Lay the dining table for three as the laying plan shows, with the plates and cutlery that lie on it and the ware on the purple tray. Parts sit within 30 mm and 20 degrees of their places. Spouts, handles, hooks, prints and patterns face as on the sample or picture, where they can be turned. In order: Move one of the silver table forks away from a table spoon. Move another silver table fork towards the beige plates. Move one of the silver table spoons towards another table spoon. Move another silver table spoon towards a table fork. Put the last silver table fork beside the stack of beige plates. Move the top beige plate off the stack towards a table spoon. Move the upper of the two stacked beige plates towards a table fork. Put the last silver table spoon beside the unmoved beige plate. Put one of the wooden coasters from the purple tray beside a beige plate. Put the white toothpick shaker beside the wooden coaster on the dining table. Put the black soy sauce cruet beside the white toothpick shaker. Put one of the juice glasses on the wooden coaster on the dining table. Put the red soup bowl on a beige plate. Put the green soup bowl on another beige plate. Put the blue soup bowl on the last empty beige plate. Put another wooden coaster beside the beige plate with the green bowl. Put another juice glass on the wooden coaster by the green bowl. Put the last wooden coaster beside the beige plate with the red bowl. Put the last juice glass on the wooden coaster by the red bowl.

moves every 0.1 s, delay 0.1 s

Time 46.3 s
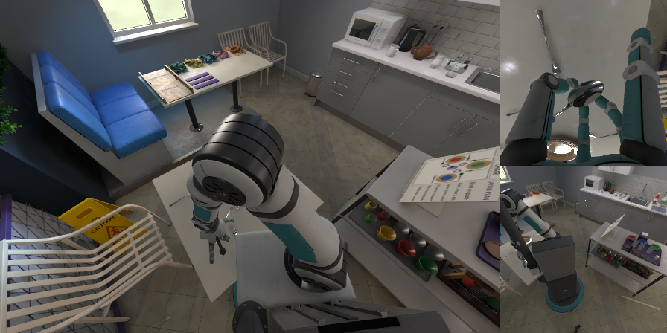C554 R462702301500600500410500543038t500473647i600467640m516523646r485522646l408470644e496545286 E495554

R519499524500518500500
R520499524500518500500
R520499524501518500500
R519499523501518500500
R519499523500518500500
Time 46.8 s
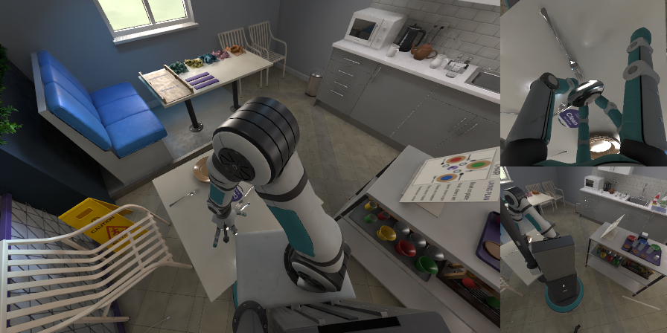C554 R472702315500600500430500571039t500473647i600467640m516523646r484521647l410471645e501544294 E495554

R519499524500518499500
R519499523501519499500
R520500522501519500500
R521500521500518500500
R522499520500518500500
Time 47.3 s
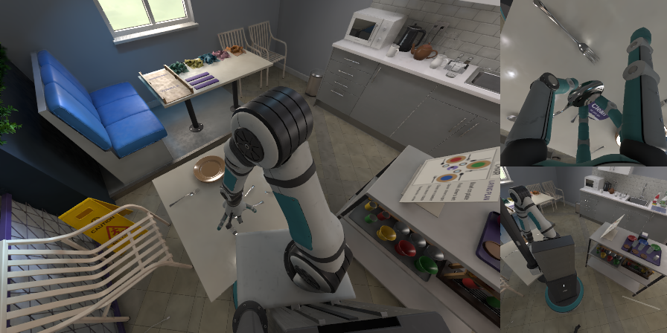C554 R482702328500600500459500591039t500473647i600467640m516523646r484521647l410471645e507544302 E495554

R523499519501518500500
R523499518501518500500
R524499516500518499500
R525499515500518499500
R526499514501518500500
